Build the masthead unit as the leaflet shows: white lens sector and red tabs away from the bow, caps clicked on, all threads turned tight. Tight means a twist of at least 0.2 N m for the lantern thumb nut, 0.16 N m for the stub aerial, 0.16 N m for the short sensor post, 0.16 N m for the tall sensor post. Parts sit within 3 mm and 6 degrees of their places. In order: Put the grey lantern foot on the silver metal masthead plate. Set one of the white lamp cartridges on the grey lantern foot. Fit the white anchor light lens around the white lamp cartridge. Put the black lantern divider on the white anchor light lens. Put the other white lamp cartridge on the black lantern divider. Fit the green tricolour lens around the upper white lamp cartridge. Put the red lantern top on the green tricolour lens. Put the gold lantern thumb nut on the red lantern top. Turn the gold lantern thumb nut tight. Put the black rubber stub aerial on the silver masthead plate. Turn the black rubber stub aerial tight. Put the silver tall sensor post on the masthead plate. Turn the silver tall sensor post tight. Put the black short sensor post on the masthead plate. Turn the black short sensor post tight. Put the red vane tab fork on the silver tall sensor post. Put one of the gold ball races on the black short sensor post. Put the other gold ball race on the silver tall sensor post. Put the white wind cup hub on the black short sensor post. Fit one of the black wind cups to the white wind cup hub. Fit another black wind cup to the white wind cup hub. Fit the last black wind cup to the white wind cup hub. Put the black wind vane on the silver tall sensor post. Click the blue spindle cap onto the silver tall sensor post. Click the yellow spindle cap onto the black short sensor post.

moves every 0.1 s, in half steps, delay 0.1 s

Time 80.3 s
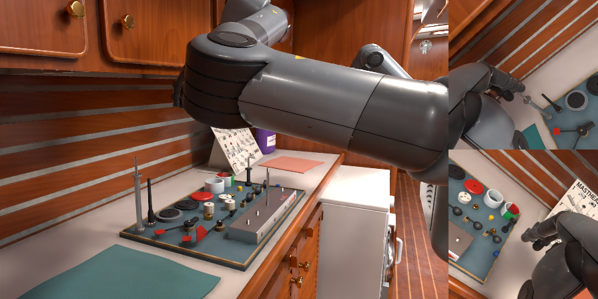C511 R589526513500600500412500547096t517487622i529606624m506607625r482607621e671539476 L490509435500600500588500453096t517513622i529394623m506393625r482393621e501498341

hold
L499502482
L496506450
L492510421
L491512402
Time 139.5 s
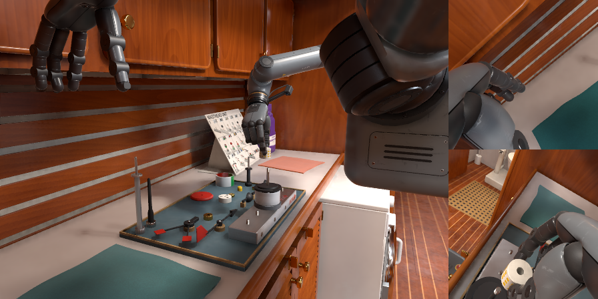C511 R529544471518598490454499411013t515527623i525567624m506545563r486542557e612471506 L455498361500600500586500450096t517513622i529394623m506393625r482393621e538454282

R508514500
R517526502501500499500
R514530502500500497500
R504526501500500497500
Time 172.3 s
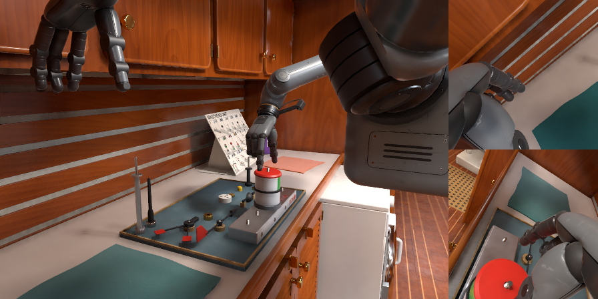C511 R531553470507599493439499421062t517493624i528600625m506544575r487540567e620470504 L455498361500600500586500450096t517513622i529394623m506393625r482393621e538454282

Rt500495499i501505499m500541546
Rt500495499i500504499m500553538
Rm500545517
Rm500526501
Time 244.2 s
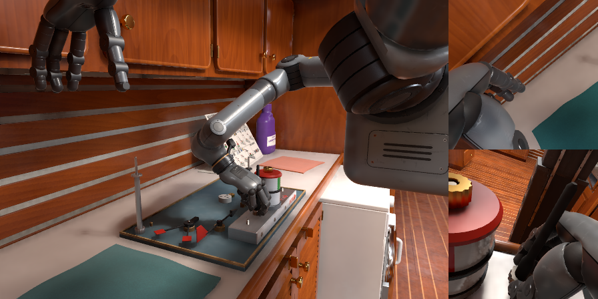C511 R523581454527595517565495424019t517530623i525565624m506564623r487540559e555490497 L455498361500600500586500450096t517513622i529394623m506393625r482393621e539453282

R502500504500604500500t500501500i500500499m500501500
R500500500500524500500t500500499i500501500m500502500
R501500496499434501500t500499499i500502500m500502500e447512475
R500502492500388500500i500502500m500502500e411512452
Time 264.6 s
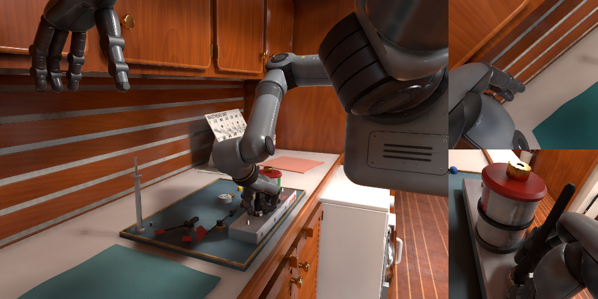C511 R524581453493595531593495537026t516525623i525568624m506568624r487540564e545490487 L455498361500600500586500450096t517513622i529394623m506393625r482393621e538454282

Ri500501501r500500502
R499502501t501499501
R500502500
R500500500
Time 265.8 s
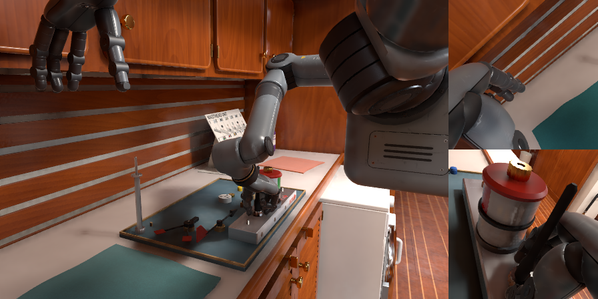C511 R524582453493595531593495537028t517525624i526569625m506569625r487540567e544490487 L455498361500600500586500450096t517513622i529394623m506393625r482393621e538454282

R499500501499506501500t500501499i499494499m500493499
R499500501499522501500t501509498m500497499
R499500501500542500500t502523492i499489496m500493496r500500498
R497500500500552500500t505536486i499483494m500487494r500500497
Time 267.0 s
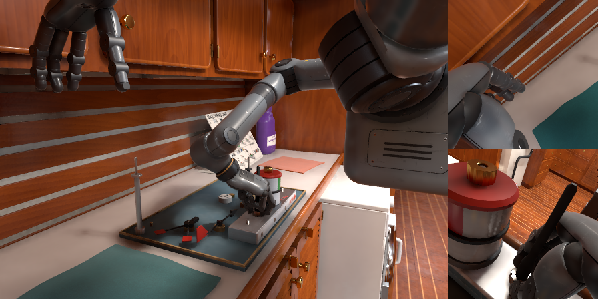C511 R523581453513595530597494477017t516530623i525563624m506564624r487540560e548493491 L455498361500600500586500450096t517513622i529394623m506393625r482393621e538453282

R501500501500524503500t504524491i499487496m500491496
R497500503500546500500t504524492r500501499
R497500503500556500500t504523492i499488496
R499500504499556501500t505525491i499487495r500501499e525498520
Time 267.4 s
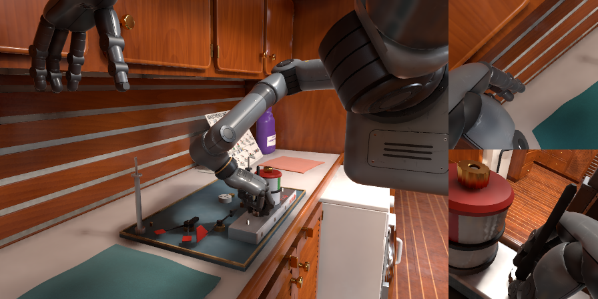C511 R523581453517595527592495461018t516530624i525564625m506564624r487542557e550494493 L455498361500600500586500450096t517513622i529394623m506393625r482393621e538453282

R500500503499556501500
R499500501500556500500t505526490i499486495m500489495
R499500501500556500500t506529489i499484495m500487495
R499500501500552503500t506531487m500486494
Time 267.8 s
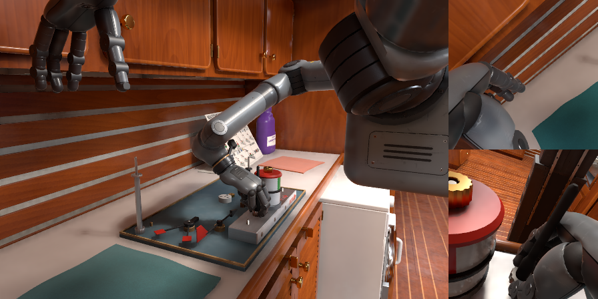C511 R523581454527595518568495427017t516530623i525563624m506565624r486543556e557494497 L455498361500600500586500450096t517513622i529394623m506393625r482393621e538454282

R497500500500532503500t506531487m500485494
R499500499500494500500t507530488
hold
hold
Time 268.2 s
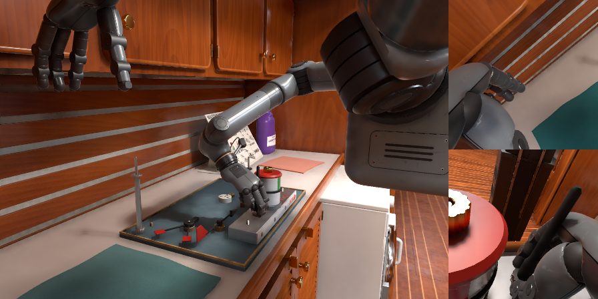C511 R524581454529595512552495415016t515531623i525562624m506565625r486543556e561494500 L456498361499600500586501450096t517513622i529394623m506393625r482393621e538454282

hold
hold
R501500501500514500500t506529489i499486495m500486494
R503502503500528500500t506527490i499487495m500487494
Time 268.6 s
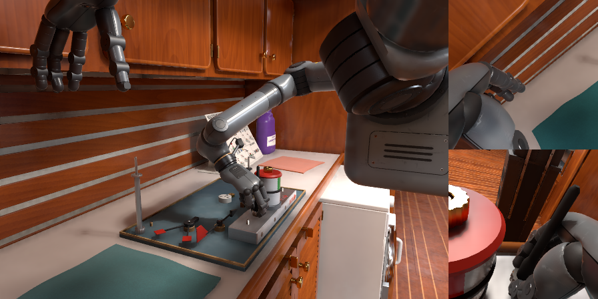C511 R524581454529595513555495416016t516531623i525562624m506565625r486543556e560495500 L456498361499600500586500450096t517513622i529394623m506393625r482393621e538454282

R503502503500532500500t506525491i499489496m500487495
R501502501501530501500t507524492m500488495e522490512
R501502501501520501500t507523492i499491497
R501502501500508500500
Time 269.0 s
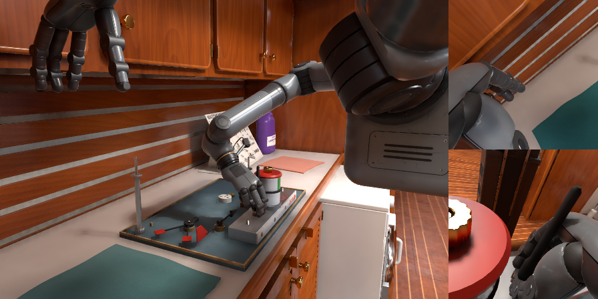C511 R524581454531595508537495407016t515531623i525561624m506566625r486543556e565494503 L456498361500600500586500450096t517513622i529394623m506393625r482393621e538454282

hold
L499500501
R500502500500504500500t508525491i499490496m500486494
R501502501500512500500
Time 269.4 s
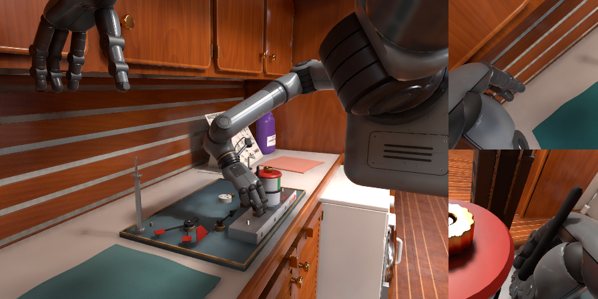C511 R524581454532595506534495406016t515531623i525561624m506566625r486543556e566493503 L455498361500600500586500450096t517513622i529394623m506393625r482393621e538454282

R501502501501522501500
R501502501501526501500 L500500497
R501502501500524500500t508526490m500485494
Rt508527489i499490496m500484493 L500500500
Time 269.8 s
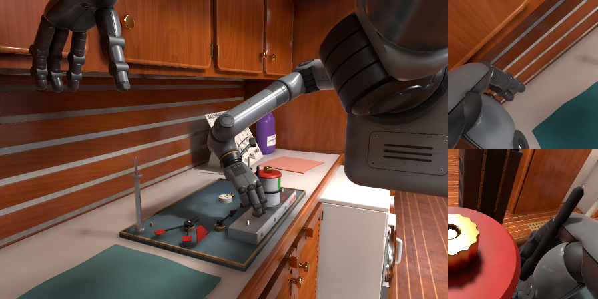C511 R524581454532595503522496403016t515531623i525560624m506566625r486543556e569493504 L455498361500600500586500450096t517513622i529394623m506393625r482393621e538454282

R499502501500506500500t508528489
Rm500483493
Rt509529489i499489497
R500500500500500500500
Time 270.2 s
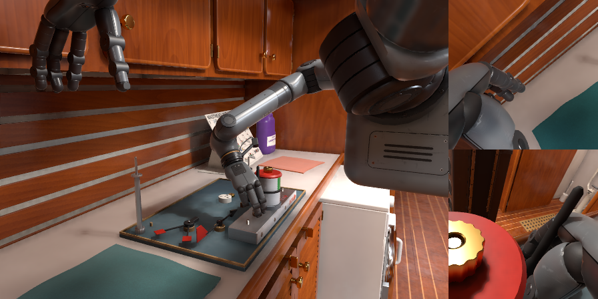C511 R524581454532595501517495402016t515531623i525560623m506566625r486543556e571493505 L455498361500600500586501450096t517513622i529394623m506393625r482393621e538454282

Ri499489496
hold
hold
R500500500500500500500
hold
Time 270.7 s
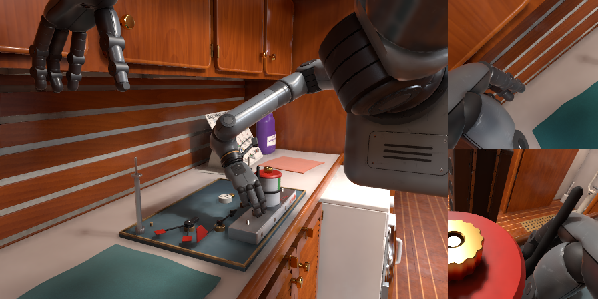C511 R524581454532595501517495402016t516531623i525560624m506566625r486543556e571493505 L455498361500600500586500450096t517513622i529394623m506393625r482393621e538454282

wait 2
Rt508527489i499490496
Rt504514496i500495498m500492497
R500502500501506501500t500499500i500501500m500499500
Rm500501500
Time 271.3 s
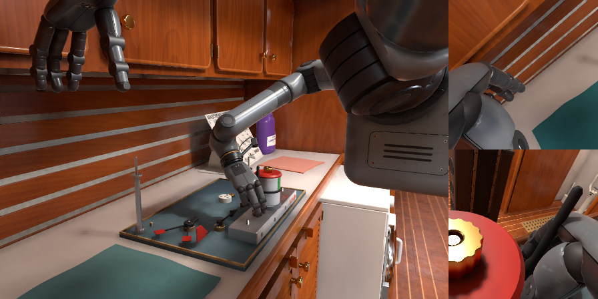C511 R524581454532595501518495402017t515530623i525561624m506567625r486543556e570493505 L455498361500600500586500450096t517513622i529394623m506393625r482393621e538454282

Rt501499500i500501500m500502500
Rt501499500i500502500m500502500
Rt501498500i500503500m500503500
Rt501490500i501511501m500509500r500499504
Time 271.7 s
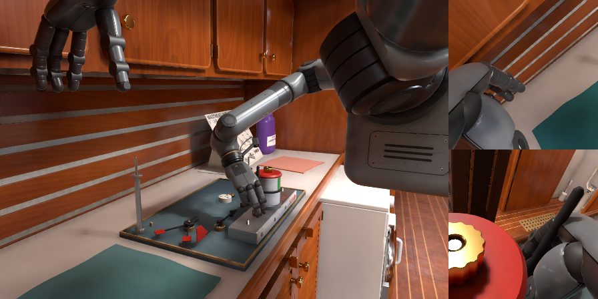C511 R524581454532595501516495401021t516528623i525563624m506568625r486543556e571493505 L455498361500600500586500450096t517513622i529394623m506393625r482393621e538454282

Rt501492500i501512501m500510500r500498506
Ri501507500m500510500r500498508
Rt500499500i500502500
Rm500504500r500500504
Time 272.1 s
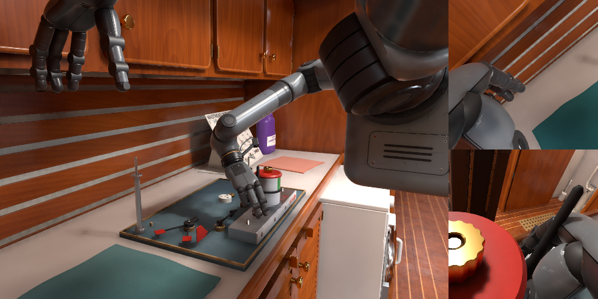C511 R524581454532595501516495401039t517520624i526573625m506578624r487540564e571493505 L455498361500600500586500450096t517513622i529394623m506393625r482393621e538454282

Rt500501500m500504500
R484494499500508500500i500499500m500497500
R456486497500520500500r500500501
R428486512500532500500
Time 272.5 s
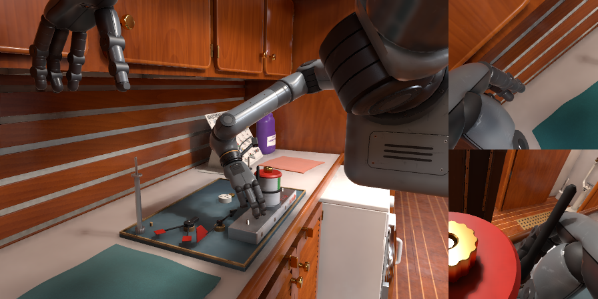C511 R522581454532595499511495401039t517521624i526573625m506579624r487541566e571493505 L455498361500600500586500450096t517513622i529394623m506393625r482393621e538454282

R412492535500542500500m500496500e483506492
R404498556501548501500m500500501e478508491 Le500500500
R400500568501550501500t500506499i500497499m500498500r500500499e480512489
R397502566501552501500t500500501i500501500m500498500r500499500e473522485
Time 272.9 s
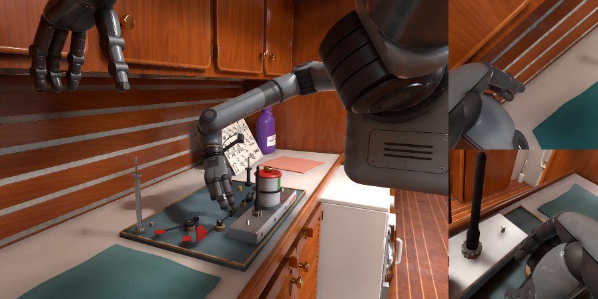C511 R502579462531595490480496402037t517521623i526572625m506576625r487540567e567494503 L455498360500600500586500450096t517513622i529394623m506393625r482393621e538453282

R392504557501552501500t500499500i500501500m500497500r500499500e464518477
R389506536500552503500e455522472
R383504514500552503500e449518463
R383506484501552501500r500501500e448516459
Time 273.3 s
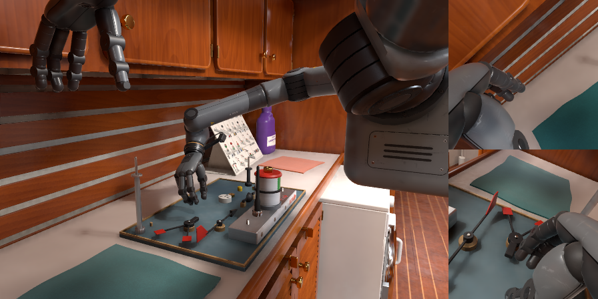C511 R479580472524595479444496417035t517521623i526573624m506573625r487540567e559499498 L455498361499600500586501450096t517513622i529394623m506393625r482393621e538454282

R387502460503552503500e452504461
R395504446503552503500e455496460
R400502440503550503500e458490458
R416506443502544504500e460496460
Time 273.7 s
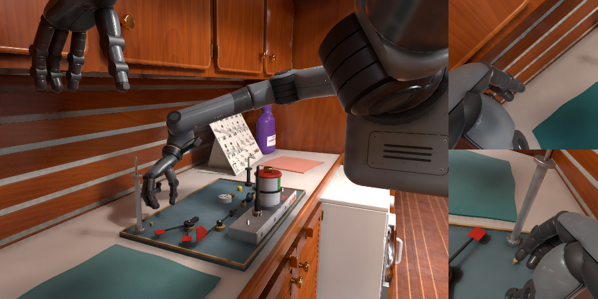C511 R455581464516595472418497444035t517521623i526573624m506573625r487540567e547501489 L455498361499600500586500450096t517513622i529394623m506393625r482393621e538454282

R430508451502538504500e466494463
R457508470501524501500e479496472
R481504488501510501500e491494486
hold
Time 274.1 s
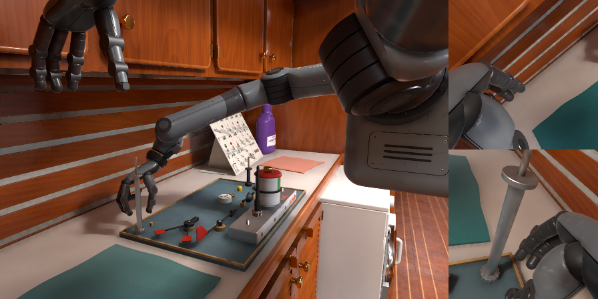C511 R442582455509595470407497464035t517521623i526573624m506573625r487541567e540500481 L455498360500600500586500450096t517513622i529394623m506393625r482393621e538454282

R501500499500500503500
R501500499
hold
R501508490
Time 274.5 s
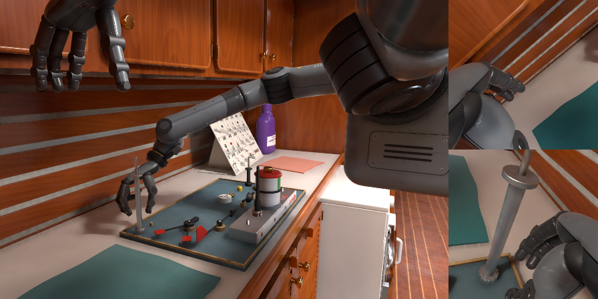C511 R442582456507595470407496464035t517521623i526573624m506573625r487541567e540500481 L455498361500600500586500450096t517513622i529394623m506393625r482393621e538454282

R505520474
R512530464499498499500
R513532463497498500500m500499500
R513526468t500504500i500496500m500495500
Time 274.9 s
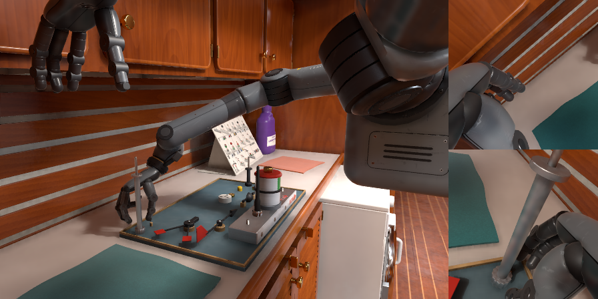C511 R443587450508595469407496463035t517521623i526573624m506573625r487541567e540501480 L455498361500600500586500450096t517513622i529394623m506393625r482393621e538454282

R509520478m500495500
R505512489t500504500i500496500m500495500
R503506494t500504500i500496500m500495500
Ri500496500m500495500
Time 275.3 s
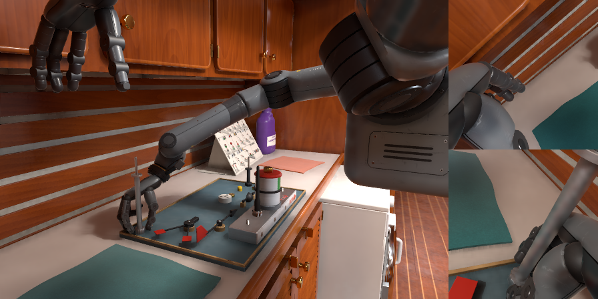C511 R445590446507595469407495463027t517525623i525569624m506567624r487541567e540503480 L455498361500600500586500450096t517513622i529394623m506393625r482393621e538454282

Rt500504500i500496500m500495500
Rt500499500i500496500m500495500
Ri500496500m500499500
Ri500495500
Rt501505499i500499499m500498499
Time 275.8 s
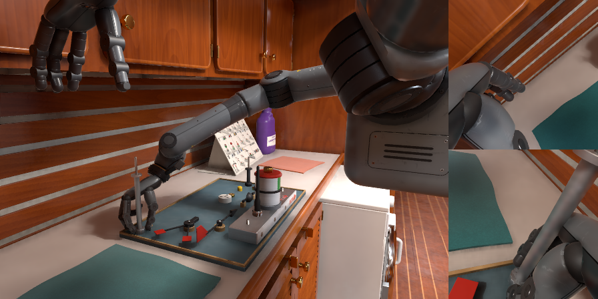C511 R445590446507595469407495463022t516525624i525563625m506563625r487541567e540502480 L455498361500600500586500450096t517513622i529394623m506393625r482393621e538454282

Rt501513497i500497498m500495498r500500498
Rt502519495i500494498m500492497r500500497
Rt502519495i499492498m500491497r500500497
R501498501r500500497
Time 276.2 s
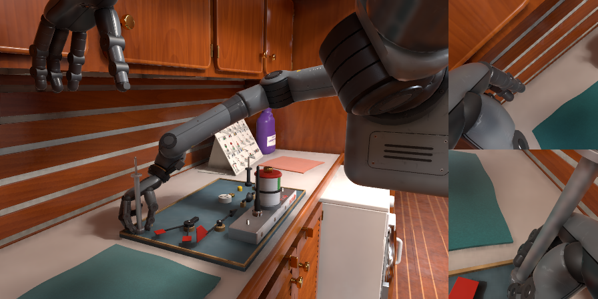C511 R445590446507595469407495463019t517528623i525563624m506563624r487541564e540502480 L455498361500600500586500450096t517513622i529394623m506393625r482393621e538454282

R501494501i499491497r500500497
R500488500t501514496i499492497m500492497r500500497
R500480500t501511497i500494498m500493497r500500497
R503478500500494500500
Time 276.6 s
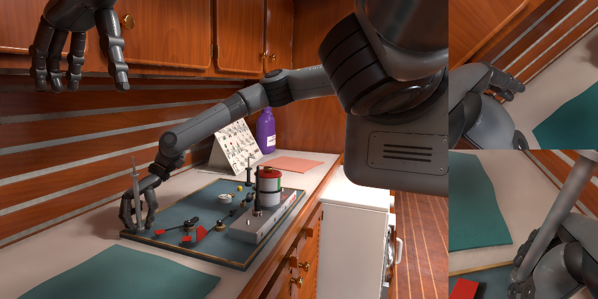C511 R445589446508595469407495463018t516528623i525563624m506563625r487541561e540502480 L455498361500600500586500450096t517513622i529394623m506393625r482393621e538454282

R503476500500484500500r500501497
R508474497500470500500t501514496i499493498
R517472497500460500500t502516496m500492497e494512492
R530474495499450499500t502517495i499492497m500491496r500501499e490510485
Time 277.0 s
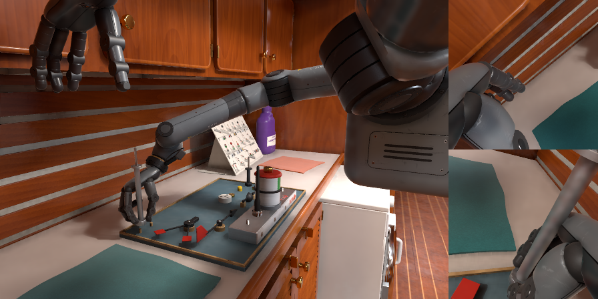C511 R447583445512595471414495449019t516528623i525563624m506563624r487542558e540502481 L455498361500600500586500450096t517513622i529394623m506393625r482393621e538454282

R539476493499442499500
R548482490499438499500r500501499
R552486488501438499500i499492498m500491497
R553488490501436499500
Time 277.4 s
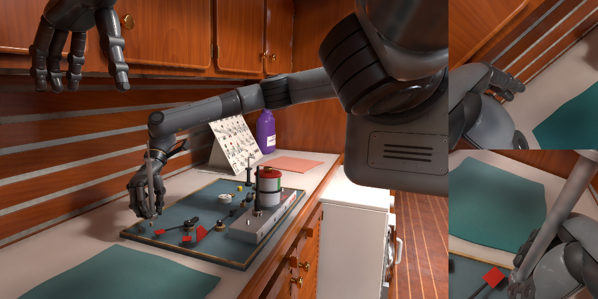C511 R456579444523595478442495418018t516528623i525563624m506563624r486543557e538504478 L455498361500600500586500450096t517513622i529394623m506393625r482393621e538454282

R553490490500436497500e482500467
R552494488500436497500e482496464
R553494487501436499500
R555496488501436499500
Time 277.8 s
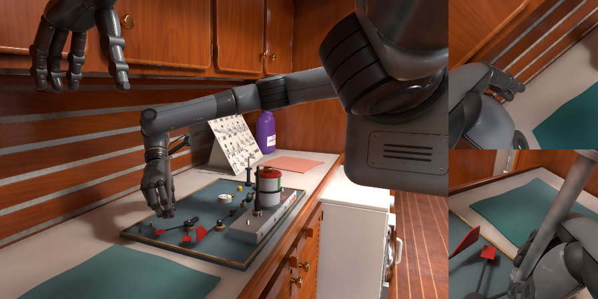C511 R467577442530595491485495401018t517528623i525563624m506563625r486543556e535505472 L455498361500600500586500450096t517513622i529394623m506393625r482393621e538454282

R555494488500436497500
R555494488500436497500
R556494490501436499500e494490497
R556494490501436499500e502482504
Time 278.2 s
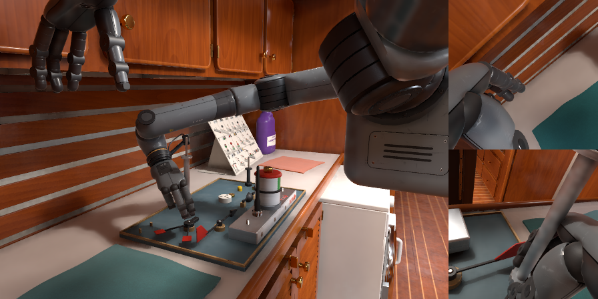C511 R479577440531595505532495405018t517528623i525563624m506563625r486543556e534505470 L455498361500600500586500450096t517513622i529394623m506393625r482393621e538454282

R556492490501436499500e500482506
R558494488501436499500e503482508
R558494488501436499500e505484510
R556494490499438499500e502486510
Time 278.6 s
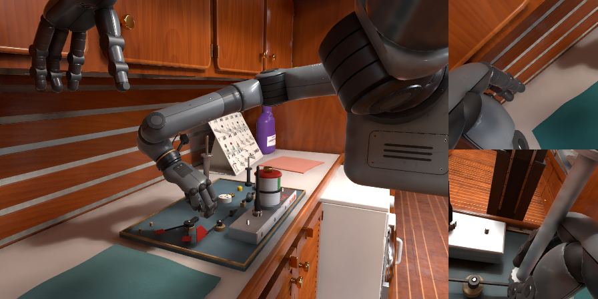C511 R490575438525595519572495430018t517528623i525563624m506563625r486543556e534501471 L455498361500600500586500450096t517513622i529394623m506393625r482393621e538454282

R555496491499438499500e502484510
R556496490501438499500e503482508 Le500502500
R556494490501438499500e505480510
R556492490500438500500e499460501
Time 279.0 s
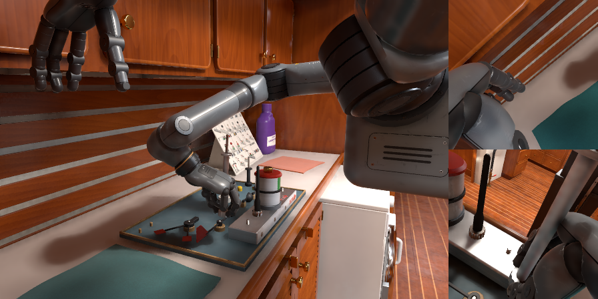C511 R502574437514595528595495470018t517528623i525563624m506563625r486543556e535497474 L455498361500600500586500450096t517513622i529394623m506393625r482393621e538454282

R559494490501438499500e496454493
R555494491501442499500e497460494
R551496493500446497500
R539498496499454499500
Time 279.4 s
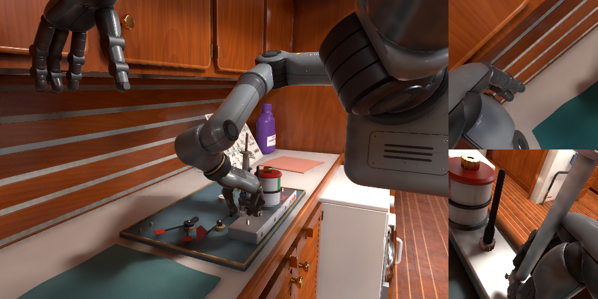C511 R513573435500595532599495515018t517528623i525563624m506563625r486543556e535489474 L455498360500600500586500450096t517513622i529394623m506393625r482393621e538454282

R530504498500464500500
R517504497500480500500
R507502498501492499500
R501500499
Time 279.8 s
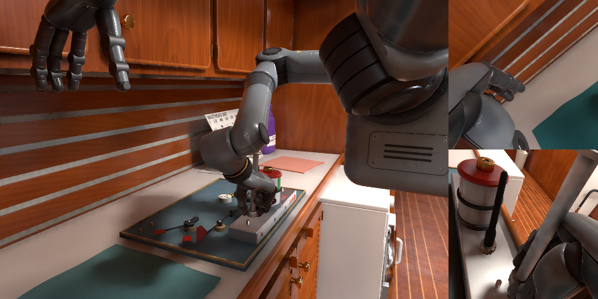C511 R519574434493595530593495537018t517528623i525563624m506563625r486543556e535487474 L455498361500600500586500450096t517513622i529394623m506393625r482393621e538454282

hold
hold
R496502513e501490501
R487506532501500496500e500478497
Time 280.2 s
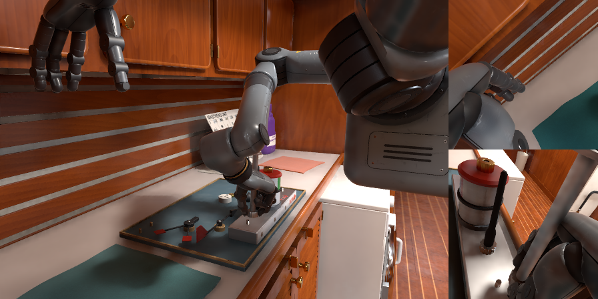C511 R519574434493595531593495537018t517528623i525563624m506563625r486543556e535488474 L455498361500600500586500450096t517513622i529394623m506393625r482393621e538454282

R486514533503500494500e495486490
R491522516503500494500e493506488
R497520503e496510493
hold
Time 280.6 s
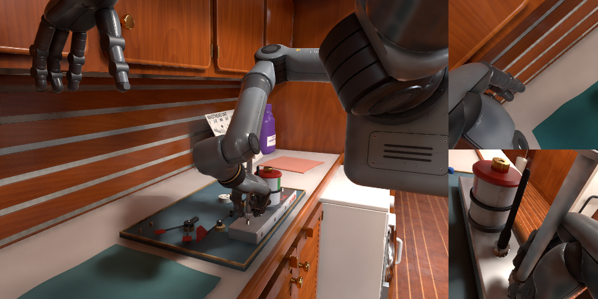C511 R516578439497595532593490536018t517528623i525563624m506563625r486543556e534486472 L455498361500600500586500450096t517513622i529394623m506393625r482393621e538454282

hold
hold
hold
R500500500
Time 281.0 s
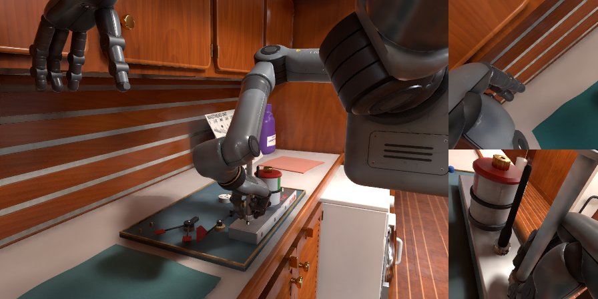C511 R517578439497595532593491537018t517528623i525563624m506563625r486543556e534486472 L455498361500600500586500450096t517513622i529394623m506393625r482393621e538454282

R500502500
R501504499
R501504499
R500504500
R500500500
